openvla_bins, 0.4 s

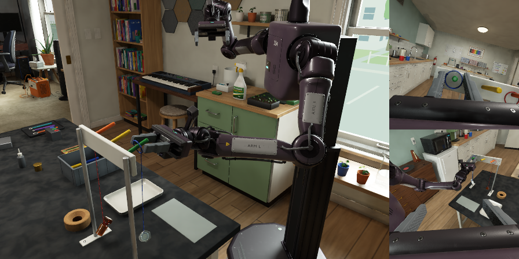R 69 -347 1165, -3 75 -66, -100 1 6, 110. L -124 34 698, -61 4 -79, -73 -41 54, 35. Camera 1467, 0 -92 -39

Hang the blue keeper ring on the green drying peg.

128 128 128 128 128 128 255 120 139 124 128 128 128 2
